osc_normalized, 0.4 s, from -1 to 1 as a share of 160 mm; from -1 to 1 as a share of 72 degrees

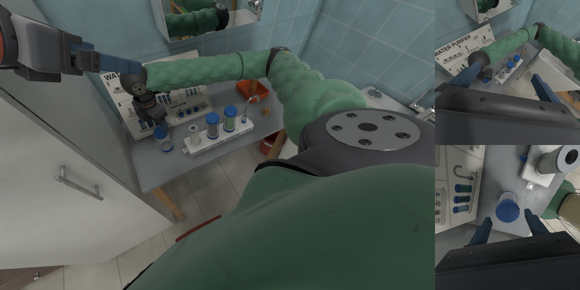R 597 -124 151, 0 0 -100, -93 -36 0, 70. L 463 -74 504, 30 -75 -59, -93 -38 0, 110. Camera 118 -44 664, 43 -34 -83, -62 -79 1

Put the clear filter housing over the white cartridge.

[-0.002, -0.002, -0.261, 0.000, 0.000, 0.000, -0.28, 0.000, 0.001, 0.000, 0.000, 0.000, 0.000, -1.00]
